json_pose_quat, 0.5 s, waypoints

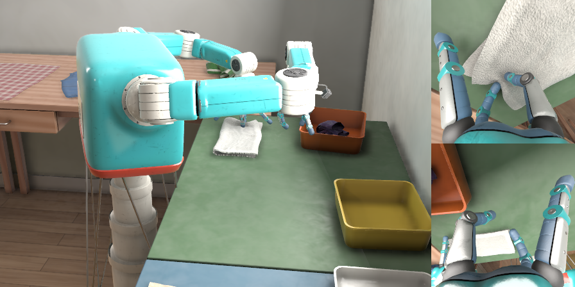R 484 -74 923, 0 1 -100, -99 -13 0, 37, tips 0 -26 123, 94 0 110, 0 25 123, -96 0 108. L 427 218 817, 1 -1 -100, -43 -90 1, 13, tips 0 12 123, 93 0 112, 0 -15 123, -96 0 108. Base. Camera -156 -1454 1545, 25 87 -42, 96 -28 0
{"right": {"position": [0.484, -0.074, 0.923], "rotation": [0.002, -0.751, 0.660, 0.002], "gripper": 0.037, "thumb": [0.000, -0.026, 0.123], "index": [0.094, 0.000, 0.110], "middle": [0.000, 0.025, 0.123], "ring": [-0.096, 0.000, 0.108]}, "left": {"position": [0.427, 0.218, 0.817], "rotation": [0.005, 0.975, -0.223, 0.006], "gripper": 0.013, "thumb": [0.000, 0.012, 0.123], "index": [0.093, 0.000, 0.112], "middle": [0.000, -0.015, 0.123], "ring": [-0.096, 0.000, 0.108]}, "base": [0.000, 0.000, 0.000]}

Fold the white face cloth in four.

{"right": {"position": [0.485, -0.074, 0.923], "thumb": [0.000, -0.025, 0.123], "index": [0.097, 0.000, 0.107], "middle": [0.000, 0.026, 0.123]}, "left": {"position": [0.425, 0.214, 0.814], "rotation": [0.005, 0.975, -0.222, 0.003], "gripper": 0.000, "thumb": [0.000, -0.008, 0.112], "index": [0.093, 0.000, 0.111], "middle": [0.000, 0.013, 0.105], "ring": [-0.093, 0.000, 0.111]}}
